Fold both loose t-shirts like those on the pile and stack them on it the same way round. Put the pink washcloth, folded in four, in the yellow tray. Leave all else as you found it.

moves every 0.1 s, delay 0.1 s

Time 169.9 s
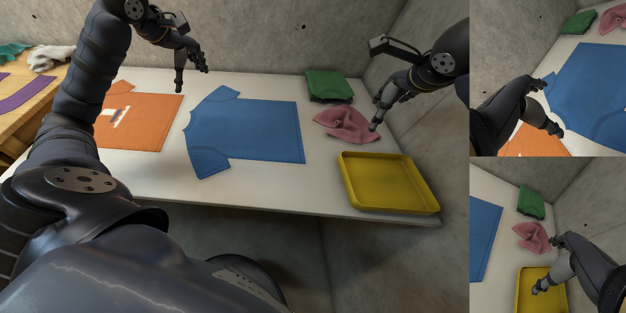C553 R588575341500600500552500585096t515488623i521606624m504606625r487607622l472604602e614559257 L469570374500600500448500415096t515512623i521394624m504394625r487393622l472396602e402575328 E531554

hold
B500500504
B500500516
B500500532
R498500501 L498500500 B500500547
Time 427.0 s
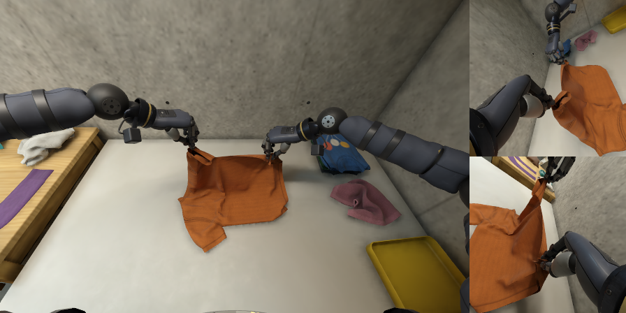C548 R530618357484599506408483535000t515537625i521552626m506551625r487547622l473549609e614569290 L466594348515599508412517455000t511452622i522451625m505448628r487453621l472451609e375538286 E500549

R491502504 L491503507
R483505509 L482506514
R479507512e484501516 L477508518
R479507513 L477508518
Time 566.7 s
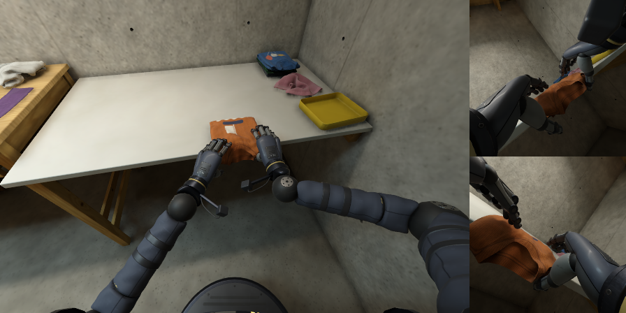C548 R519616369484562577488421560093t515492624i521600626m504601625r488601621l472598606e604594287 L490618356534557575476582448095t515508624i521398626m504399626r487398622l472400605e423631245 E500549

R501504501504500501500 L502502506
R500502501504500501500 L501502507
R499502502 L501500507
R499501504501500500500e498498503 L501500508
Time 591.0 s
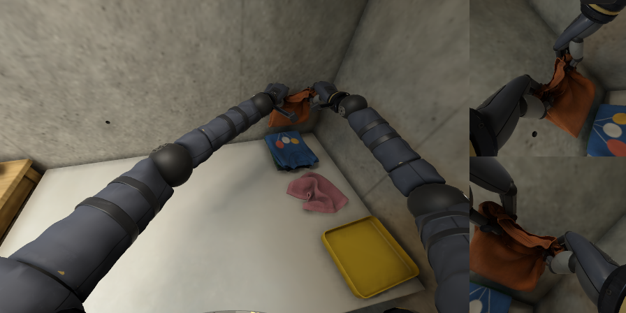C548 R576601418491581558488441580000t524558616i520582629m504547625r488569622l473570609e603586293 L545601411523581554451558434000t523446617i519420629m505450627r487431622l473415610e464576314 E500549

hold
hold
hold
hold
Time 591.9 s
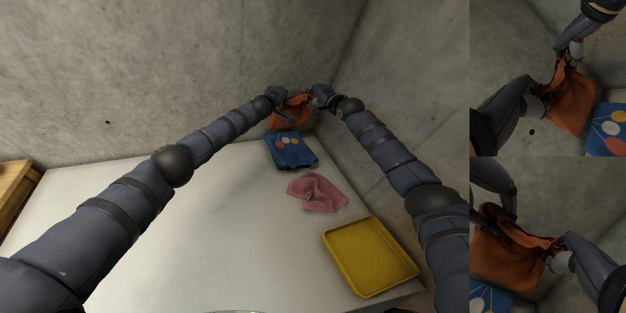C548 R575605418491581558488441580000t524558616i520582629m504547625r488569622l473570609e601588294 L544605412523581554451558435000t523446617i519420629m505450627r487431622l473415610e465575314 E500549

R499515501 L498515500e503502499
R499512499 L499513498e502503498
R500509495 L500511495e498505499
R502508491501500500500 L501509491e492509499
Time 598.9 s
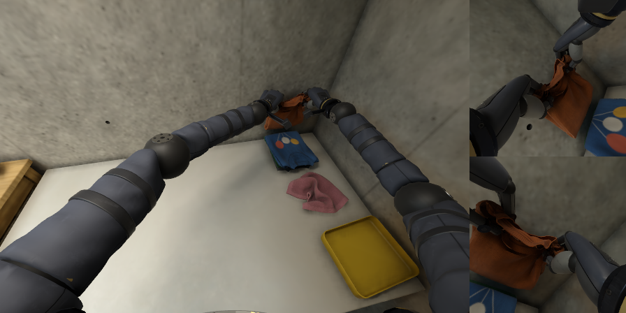C548 R573609421491580560488439579000t524558616i520582629m504547625r488569622l473570609e598588296 L542609414524580556452559435000t523446617i519420629m505450627r487431622l473415610e464571315 E500549

R500514501 L499514501
R501513496 L501513497
R502511491 L502511491
R503509486501501500500 L502509486
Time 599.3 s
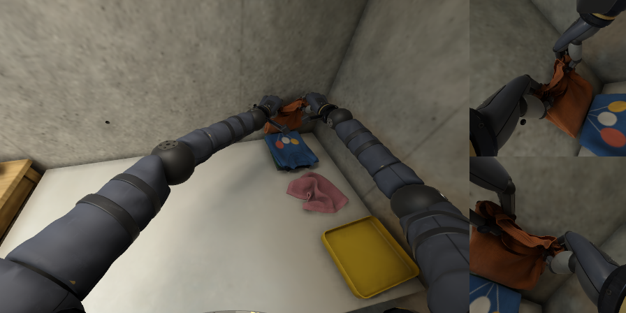C548 R574615420491580560488439579000t524558616i520582629m504547625r488569622l473570609e598591294 L543615412524580556452559435000t523446617i519420629m505450627r487431622l473415610e465575314 E500549

R503508483502500500500 L503509482501500499500e484513500
R504510482502500500500 L502510482e485514499
R504511483 L503512482501500499500e488515497
R504512483501500501500 L503512483502500499500
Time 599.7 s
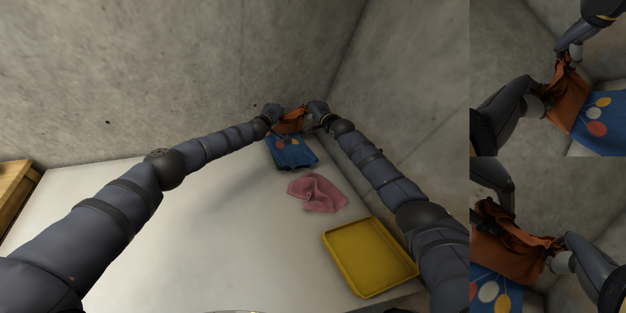C548 R575619413491578562488438577000t524558616i520582629m504547625r488569622l473570609e601597287 L544619405525579557453561436000t523446617i519420629m505450627r487431622l473415610e459581313 E500549

R504512482502500501500 L503512482
R504513482 L503512482501500499500
R503513483501500500500 L503513483501500499500
R503513485502500500500 L502514485501500499500e496511495
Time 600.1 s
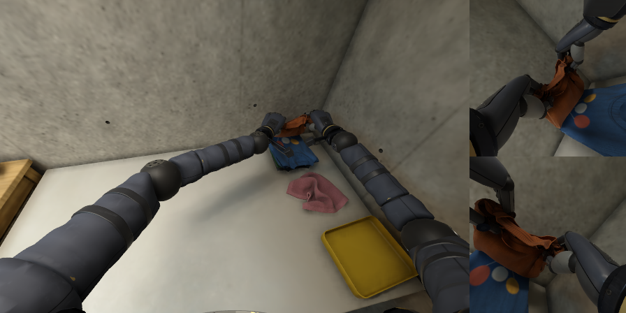C548 R576625405490577563488436576000t524558616i520582629m504547625r488569622l473570609e603603279 L545625398526577558454563438000t523446617i519420629m505450627r487431622l473415610e455588311 E500549

R503514486 L503514486501500499500e497506497
R502515487501500501500 L503515486501500499500e498508496
R503515487501501501500 L502515486501500499500e499512495
R502514488502501501500 L502514488501500499500e499512493
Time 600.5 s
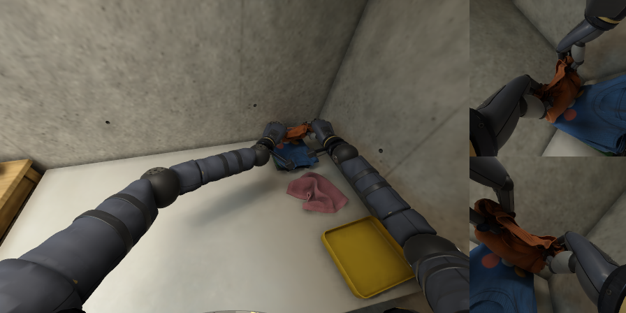C548 R578631399490575565489434574000t524558616i520582629m504547625r488569622l473570609e603607272 L546631392527576560455565439000t523446617i519420629m505450627r487431622l473415610e454592309 E500549

R501514490502500500500 L502514490501500499500e501512493
R502513492 L501512492501500499500e502510494
R502512493501500500500 L501512493501500499500e501509493
R501511494502500501500 L501510494502500499500e502508494
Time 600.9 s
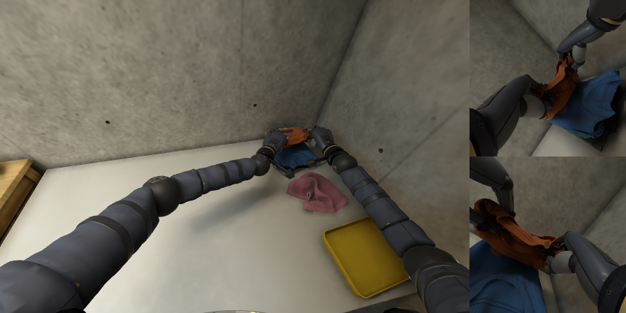C548 R578637396490574567488432573000t524558616i520582629m504547625r488569622l473570609e602611268 L547636388528574561455566440000t523446617i519420629m505450627r487431622l473415610e455597306 E500549

R501510495 L501511494
R501509496501500500500 L500509496501500499500
R500508498501500500500 L500508497501500499500
R500505499501501500500 L500505498
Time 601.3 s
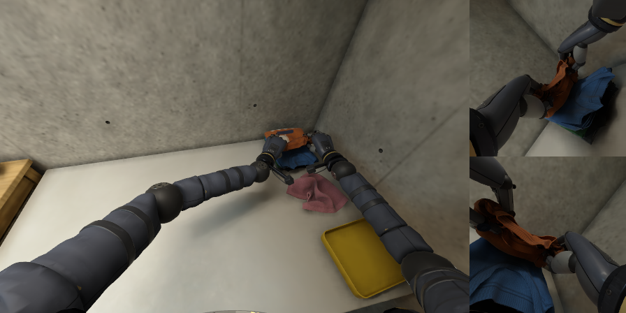C548 R579641394489572568489431571000t524558616i520582629m504547625r488569622l473570609e601612267 L548640386529573563456568441000t523446617i519420629m505450627r487431622l473415610e456600304 E500549

hold
R500500499500500500500
L499500500
hold
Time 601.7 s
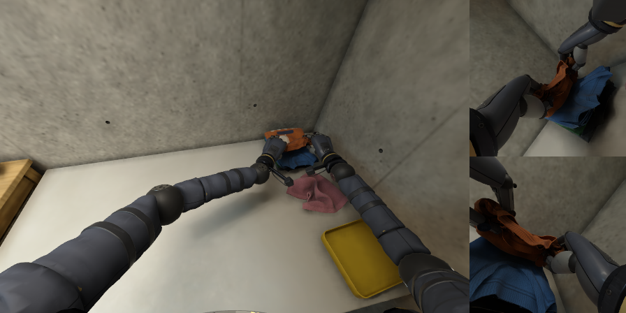C548 R579641394489572569489430571000t524558616i520582629m504547625r488569622l473570609e600613266 L548641386529572563456568441000t523446617i519420629m505450627r487431622l473415610e456600303 E500549

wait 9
Rt494505497m501494497r500501500l500502500 Lt495493496m500509494r500499500l500501500
R500499500t492485505i501497498m500511500r500506500l500506500 L500499500t493513504i501500498m499491499r500494500
R500498500t491463508i501498497m500526501r500511500l500510500 L500498499t492534507i501497497m499475499r500490500l500502500
R500498500t491461509i501502498m500530502r500510500l500509500 Lt492540507i501499496m500472499r500490500
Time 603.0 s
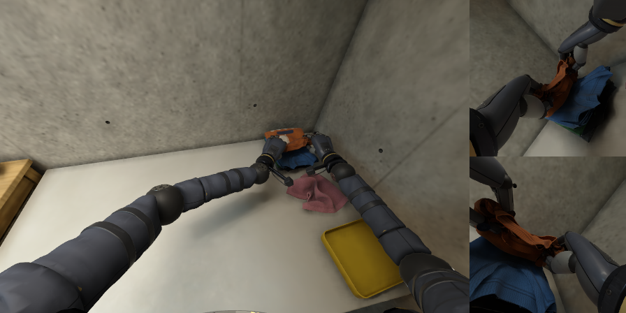C548 R579641394489572569489430571000t523552618i521580628m504552625r488572622l472574609e600613266 L548641386529572563456568441002t522450618i520421629m504445626r487428622l473416610e456600303 E500549

R500498500t494465504i500501498m500521500l500507500 L500498499t494537503i501499497m501477498
Rt498483501m500512499r500503500 L500498500t498516501m501490499r500497500
R500498500t499493500m500505499r500501500 L500498500t500504500m500497500
R499498499 Lt500497500
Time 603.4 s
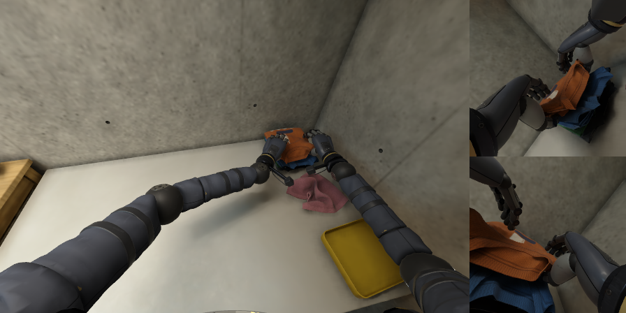C548 R579640394489572569489430571052t515513625i521580625m504579625r488581622l472583610e601613266 L548640386529572563456568441056t515490624i521420625m504419625r487420622l473417610e455600304 E500549

Rt500501500 L500498499m500501500
R500499499
R500498500 L500498500
R500498500
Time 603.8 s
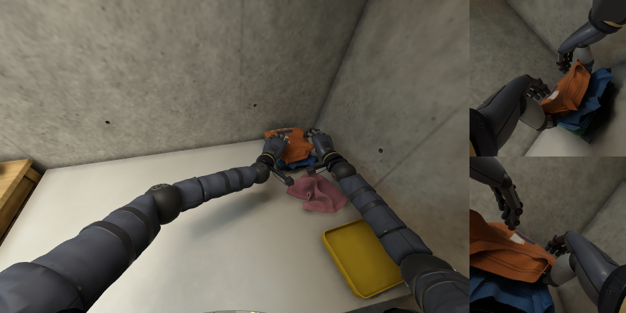C548 R579639394489572569489430571052t514513625i521580625m504581625r488581622l472583610e601613266 L548640386529572563456568441053t515487624i521420625m504419625r487419622l473417610e455600304 E500549

R500498500 L500498499
R500498499
hold
R500498500 L500499500
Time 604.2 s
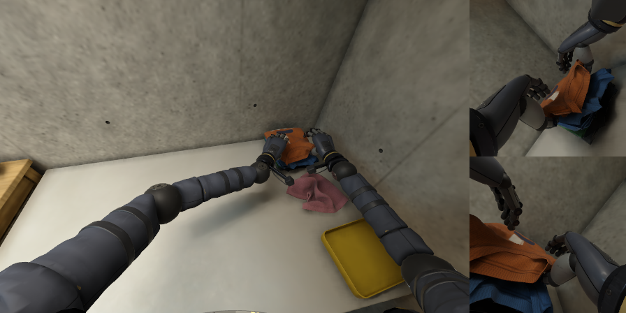C548 R579639393489572569489430571052t515513625i521580625m504581625r488581622l472583610e601613266 L548639386529572563456568441053t515487624i521420625m504420625r487419622l473417610e455600304 E500549

R500499500
L500499500
hold
hold
hold
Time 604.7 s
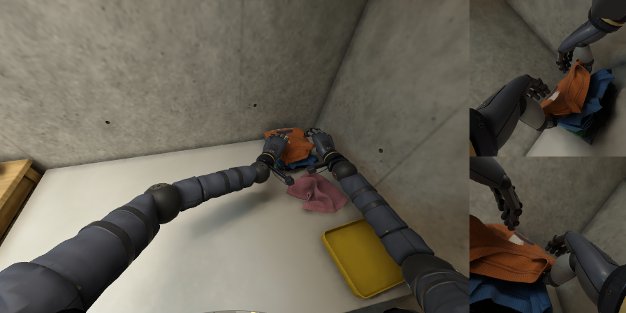C548 R579639393489572569489430571052t514513625i521580625m504581625r488581622l472583610e601613266 L548639386529572563456568441053t515487624i521420625m504420625r487419622l473417610e455599304 E500549

hold
R501500495 L501500495
R503500491 L501500491
R504500489 L501500489
R503499488 L500500489
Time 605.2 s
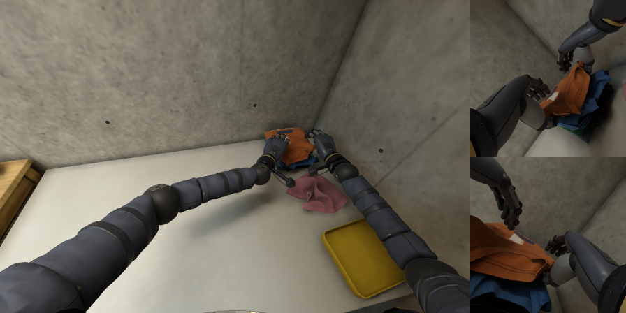C548 R580639390489572569489430571052t515513625i521580625m504581625r488581622l472583610e602613263 L548639383529572563456568441053t515487624i521420625m504420625r487419622l473417610e453601303 E500549

R503500489 L500500489
R503500489 L500500490
R503500489 L500500489
R502500488 L499500489
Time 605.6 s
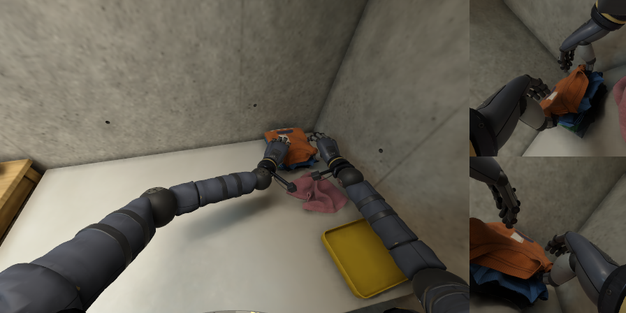C548 R581639385490572569489430571052t515513625i521580625m504581625r488581622l472583610e604614258 L548639378529572563456568441053t515487624i521420625m504420625r487419622l473417610e451602302 E500549

R502500488 L499500489
R502500489 L499500489e494501500
R502500489 L498500488
R503500489 L498499489
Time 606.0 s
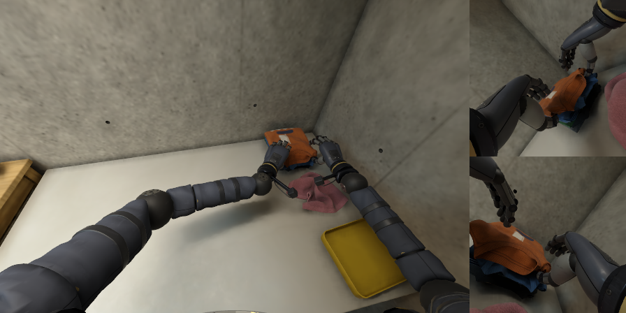C548 R582639380489572569489430571052t515513625i521580625m504581625r488581622l472583610e605614253 L547639373529572563456568441052t515487624i521420625m504420625r487419622l473417610e448603302 E500549

R502498489 L497498488
R501497488 L497496488
R500494488 L495494487
R499492488 L493493487
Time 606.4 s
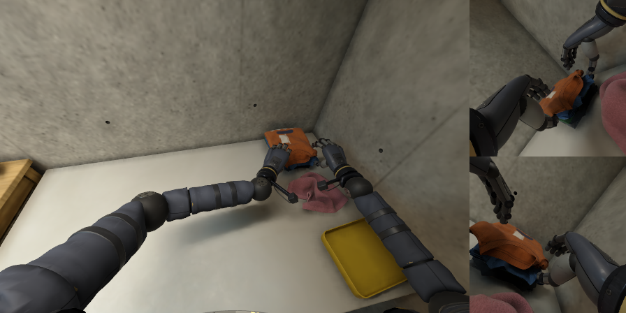C548 R583637375489572569489430571052t515513625i521580625m504581625r488581622l472583610e606614247 L546637368529572563456568441052t515487624i521420625m504420625r487419622l473417610e444605301 E500549

R499490489 L492491487
R499490489 L493490487
R500493493 L495494492e493498501
Le498498502
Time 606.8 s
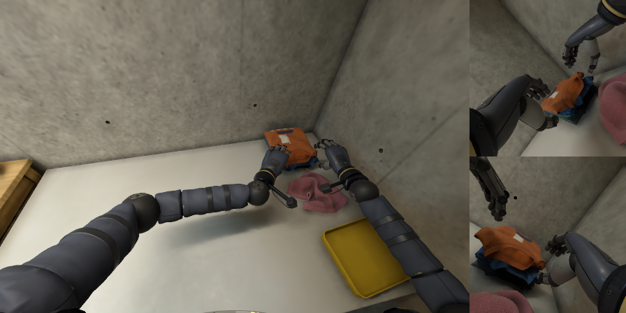C548 R582634371489572569489430571052t515513625i521580625m504581625r488581622l472583610e607614243 L543634363529572563456568441052t515487624i521420625m504420625r487419622l473417610e440605301 E500549

L500500500
hold
Rt500504500i500496500m500496500r500496500l500497500 Lt500496500i500504500m500504500r500504500l500502500
R499498499t500505500i500495500m500495500r500495500l500491500 L502500494497501502500t500495500i500510500m500510500r500505500l500510500
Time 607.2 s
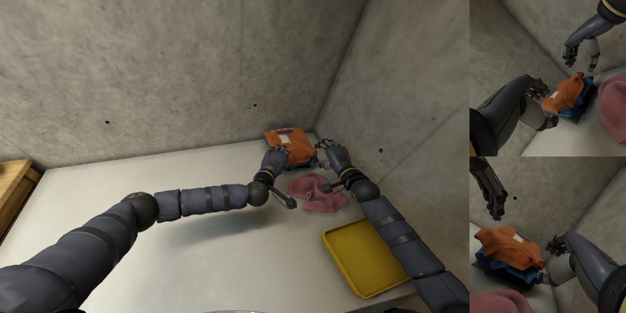C548 R582633371489572569489430571051t515514625i521579625m504580625r488580622l472582610e607614243 L543634363529572563456568441051t515486624i521420625m504420625r487420622l473418610e439605301 E500549

R500497499t500505500m500495500r500495500l500496500 L505502489493503505500i500505500m500505500r500505500
R500497500t500505500i500496500m500495500r500495500l500497500 L507503487492504506500t500496500i500504500m500505500r500505500l500502499
R500497500t500504500i500495500m500495500r500496500l500497500 L507504488492505506500t500497500i500503500m500503500r500505500l500502499
R500497500i500499500m500499500 L507505488492505506500t500497500
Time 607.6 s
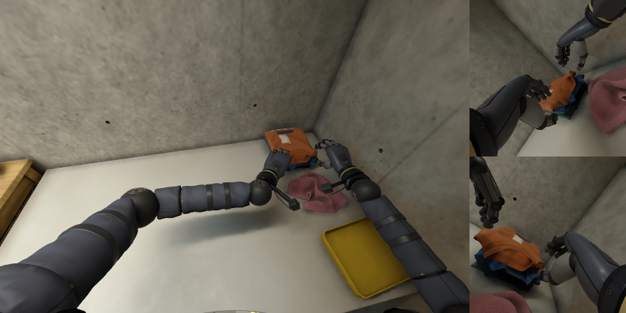C548 R582632371489572569489430571038t515520625i521573625m504573625r488573622l472576610e607614243 L545635358526581553448558437038t515481624i521428625m504428625r487427622l472425609e440602303 E500549

R500496500t501515497i500493499m500496499 L506505490492505507500t500497500l500502500
R500496500t501506499i500498500m500498500 L506506490493505507500
R500496500t501514497i500492499m500495499 L507506492493506506500t501487498i500506499m500503499e506486510
R499497500t500493501i500502500m500501500 L507508493493506506500t500498500i500501500m500501500e507485510
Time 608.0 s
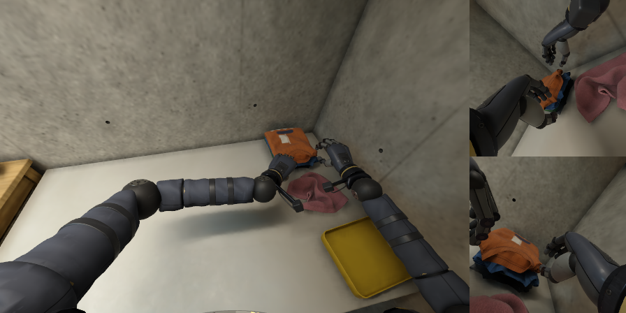C548 R582631371489572569489430571024t516530623i521568625m504570625r488572622l472574610e608613243 L548638353521588542438545436031t515476624i521431625m504430625r487429622l472427609e442597307 E500549

R499496500 L507507494493506506500t501488498i500506499m500503499
R500496500i500505501 L507508494494506507500t500505501i500497501m500498501
R500495500i500502501 L507509496494506507500
R500496500 L508510496494507507500
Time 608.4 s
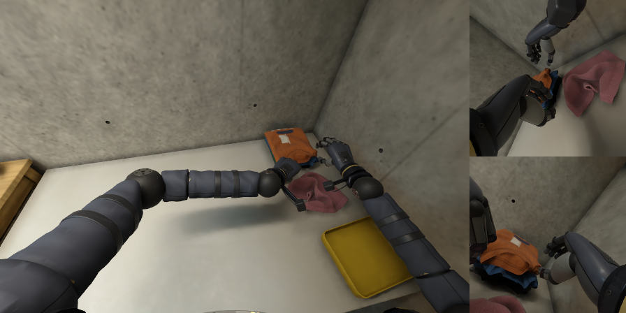C548 R582629371489572569489430571033t515523624i521572625m504571625r488572622l472574610e608613243 L551642350515594532428532439028t516474624i521431625m504430625r487429622l472427609e447591310 E500549

R500496500 L508511497495507507500e512492503
R500495500 L509512496496507507500e514499499
R500495500 L509513497496508507500e515503496
R500495499 L509514498496508507500e516504495
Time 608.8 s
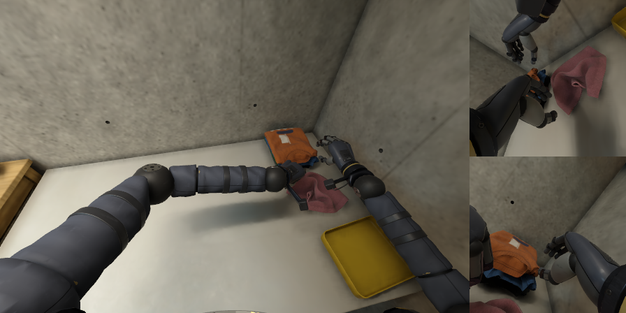C548 R582627371489572569489430571034t515523624i521571626m504571625r488572622l472574610e609612244 L554648348508597524419520445032t515477624i521430625m504430625r487429622l472427609e453590310 E500549

R500495499 L509515498497508507500e518504495
R500495500 L510516499497509508500e520504494
R500495500 L509515500498508507500
R500497500 L505509500499505504500
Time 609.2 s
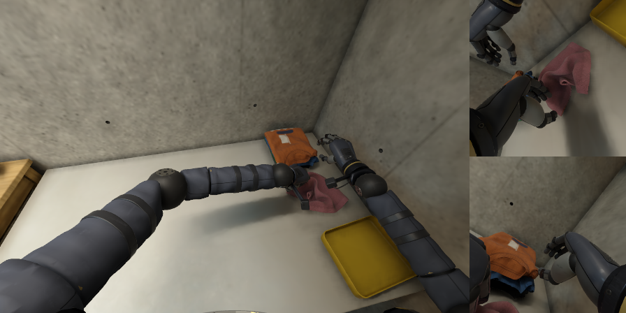C548 R582625371489572569489430571034t515523624i521571626m504571625r488572622l472574610e610612244 L558655348500598519411508455032t515477624i521430625m504430625r487429622l472427609e461591308 E500549

hold
hold
L500500500
hold
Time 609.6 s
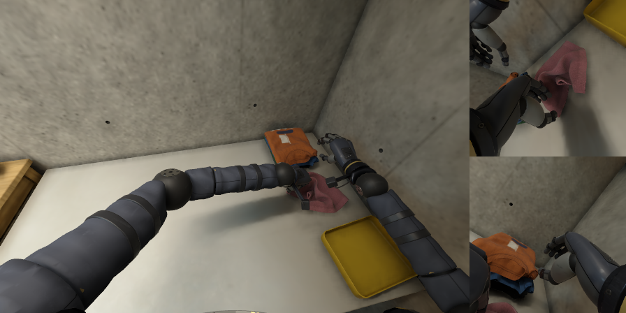C548 R582625371489572569489430571034t515523624i521571626m504571625r488572622l472574610e610612244 L559655348499598519410507457032t515477624i521430625m504430625r487429622l472427609e462591308 E500549

hold
hold
hold
L499502501501504501500t500497500i500502500m500501500r500502500l500502500e500503498
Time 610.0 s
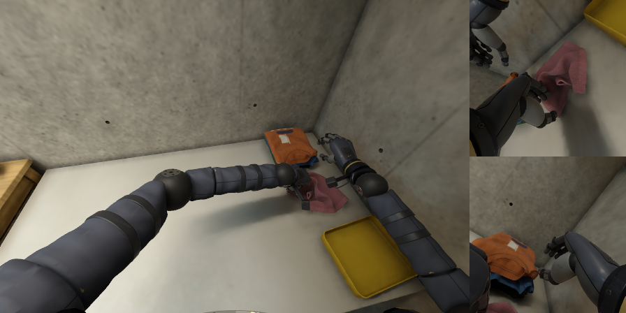C548 R582625371489572569489430571034t515523624i521571626m504571625r488572622l472574610e610612244 L559655348499598519410507457032t515477624i521430625m504430625r487429622l472427609e462591308 E500549

L500505502502508501500t500490498i500506499m500503499
L501507502502508501500t500496500i500503500m500502500r500502500e502505496
L501507502502507500500t501489498i500506499m500504499
L500508501502505500500t500504501i500497500m500500501
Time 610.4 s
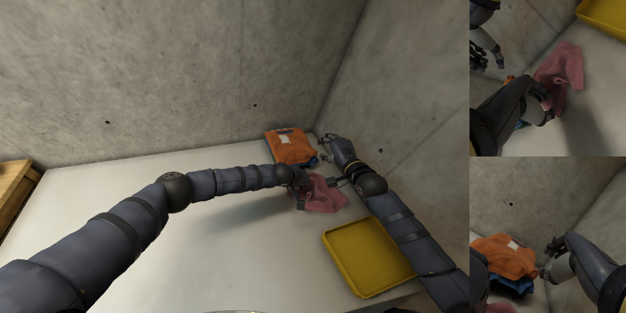C548 R582625371489572569489430571034t515523624i521571626m504571625r488572622l472574610e610612244 L559658349500598522406507467021t516470623i521435625m504432625r488431622l472429609e463593306 E500549

L499507500501503501500m500499500
L500507499501502501500
L500507499501502500500
L499505500
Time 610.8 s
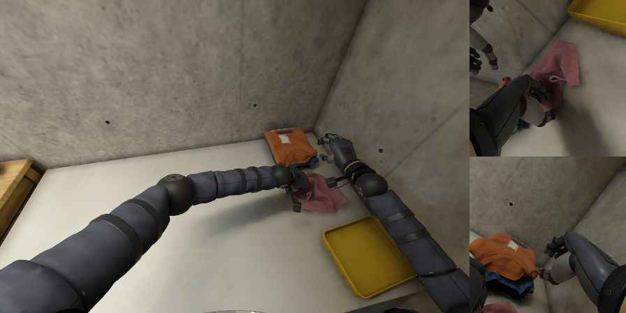C548 R582625371489572569489430571034t515523624i521571626m504571625r488572622l472574610e610612244 L559661349500597524404507471027t515474624i521432625m504432625r488431622l472429609e464593306 E500549

Lt500501500
hold
Lt500502501
Lt500498501i500503501m500504501r500505500l500504500
Lm500504500l500505500
Lt500496500i500505500m500505500r500505500l500505500
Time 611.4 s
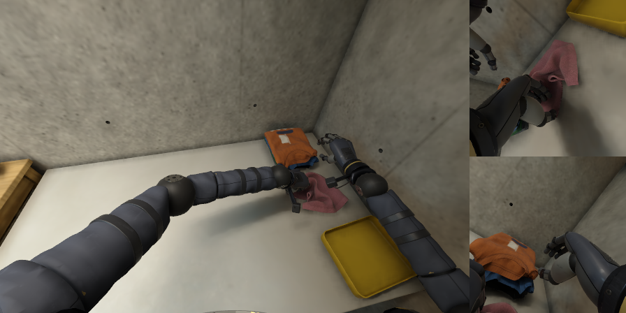C548 R582625371489572569489430571034t515523624i521571626m504571625r488572622l472574610e610612244 L559661349500597524404507472025t515473624i521432626m504433626r487434622l472431609e464593306 E500549

Lt500495500i500507500m500506500r500505500l500505500
Lt501495500i500507500r500505500l500505500
Lt501495500i500506500m500505500r500505500l500505500
Lt501495500i500508499m500506500r500506500l500505500
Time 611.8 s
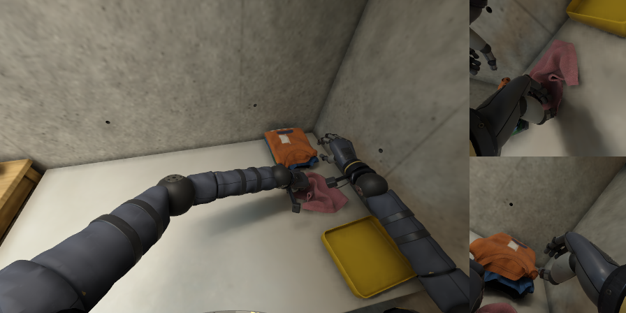C548 R582625371489572569489430571034t515523624i521571626m504571625r488572622l472574610e610612244 L559661349500597524404507472014t514468625i521439626m504440626r487440622l472437609e464593306 E500549

Lt501495500i500508499m500506500r500506500l500505500
Lt501495500i500507500m500506500r500506500l501505500
L499503500t501494500i500506500m500506500r500506500l501505500
Lt501494500i500507499m500506500r500506500l500505500
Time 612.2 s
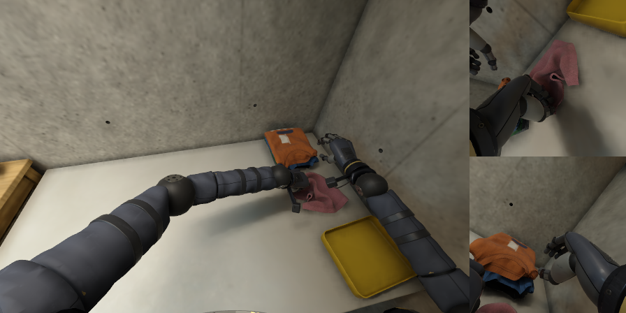C548 R582625371489572569489430571034t515523624i521571626m504571625r488572622l472574610e610612244 L559661349500597524404507472002t514463625i521445627m504447626r487447622l472444609e464593306 E500549

Lt500493500i500507498m500506500r500505500l500505500
Lt500492499m500504499l500505500
Lt501492499i500503499
Lt502483493i499510496m500505497
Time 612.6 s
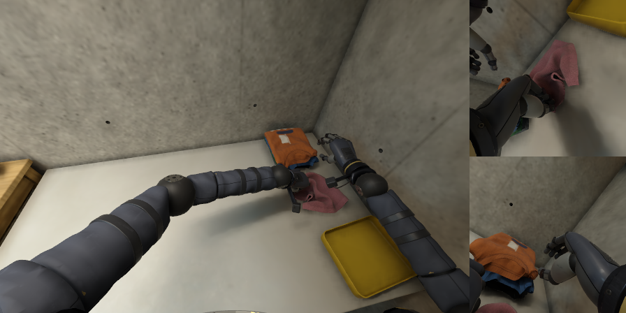C548 R582625371489572569489430571034t515523624i521571626m504571625r488572622l472574610e610612244 L559661349500597524404507472000t514460626i522449626m504452626r487453622l472450609e464593306 E500549

Lt504470486i498517493m501509496
Lt506459478i497522488m501512493
Li497521489
hold
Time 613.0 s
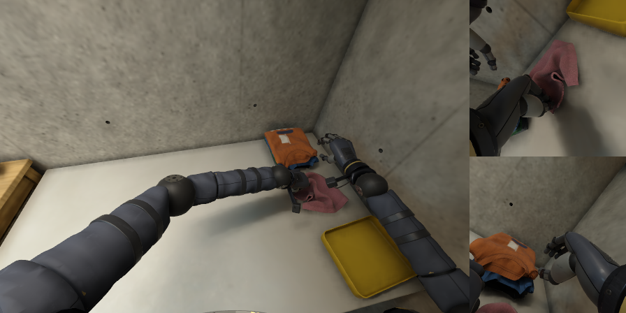C548 R582625371489572569489430571034t515523624i521571626m504571625r488572622l472574610e610612244 L559661349500597524404507472000t513454624i521452625m505451627r487453622l472451609e464593306 E500549

Lt507464480
L499503500m500514492
hold
hold
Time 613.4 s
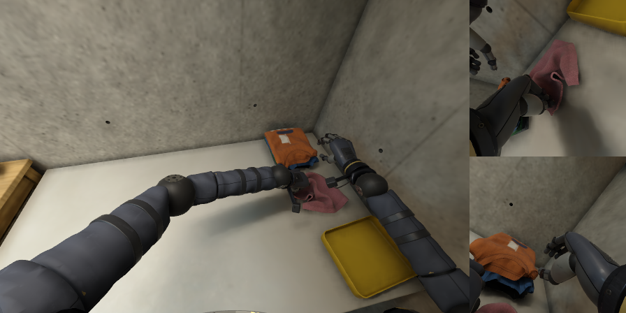C548 R582625371489572569489430571034t515523624i521571626m504571625r488572622l472574610e610612244 L559661349500597524404507471000t512451623i522452625m503451627r487453622l472451609e464593306 E500549

hold
L497496499500499500500
L495490498500498500500
L494488499500497500500
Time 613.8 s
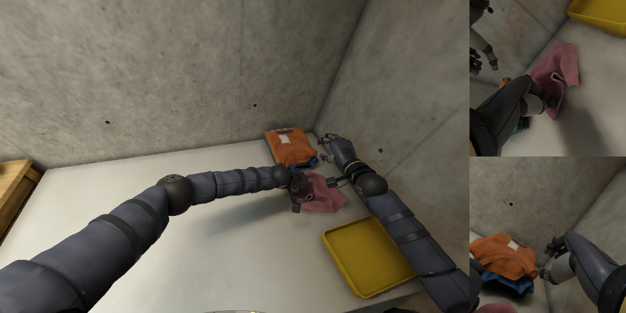C548 R582625371489572569489430571034t515523624i521571626m504571625r488572622l472574610e609612244 L558659348500597524405507470000t512451623i522452625m502451626r487453622l472451609e461593306 E500549

L494488498500497500500
L493490498500497500500
L492493498500497500500
L489495498500496500500t503506501i499498501m502499499r500496500l500496500
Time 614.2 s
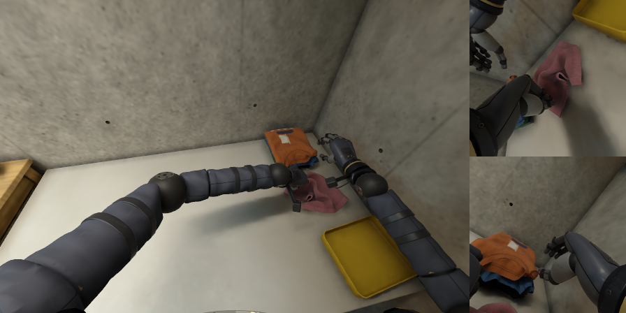C548 R582625371489572569489430571034t515523624i521571626m504571625r488572622l472574610e610612244 L555655348499597524406508466000t512451623i522452625m502451626r487453622l472451609e457593308 E500549

L488496497500496500500
L486496496500496500500
L485496495499495500500t502498499i500502499m500501499
L483498495499495501500t502495498i500504499m500502499e484511495
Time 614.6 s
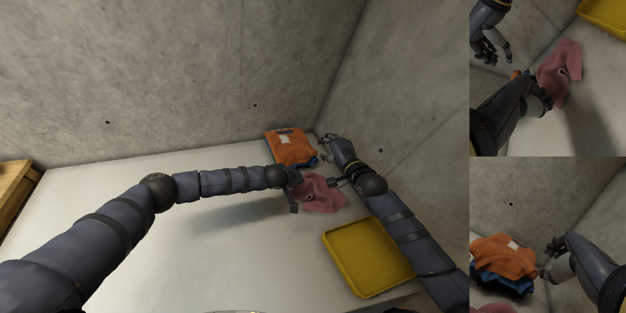C548 R582625371489572569489430571034t515523624i521571626m504571625r488572622l472574610e610612244 L549653346498597524409508460000t513456624i521449626m504449626r487449622l472447609e451595308 E500549

L483499495500495501500t501499499i500501499m500500499
L489500497i500501500
hold
L501500500500500500500m500501500
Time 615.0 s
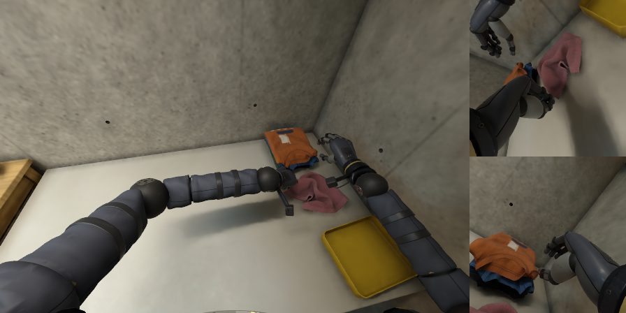C548 R582625371489572569489430571034t515523624i521571626m504571625r488572622l472574610e610612244 L544653345496597523411507455000t513455623i522449626m504449625r487449622l472447609e447598306 E500549

Lt501499499
L500499500
hold
Li501501500
